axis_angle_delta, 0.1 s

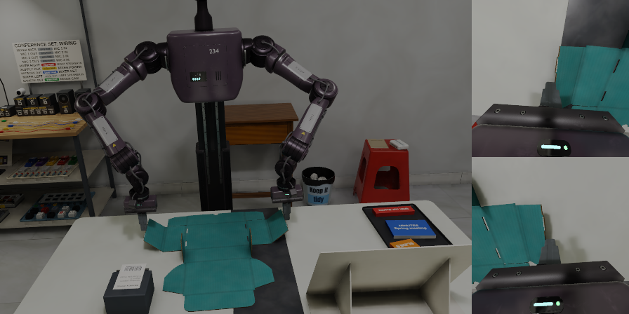R 409 -269 61, 0 -2 -100, 0 -100 2, 0. L 407 266 60, 0 2 -100, 0 -100 -2, 0. Base. Camera 1690 23 846, -92 4 -38, 7 100 -4

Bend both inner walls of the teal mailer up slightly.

right position: 0.1 2.2 1.3; rotation: 0.97 -0.06 0.25 1.0; gripper: 0.0
left position: 0.1 -2.2 1.3; rotation: -0.97 -0.10 -0.21 1.1; gripper: 0.0
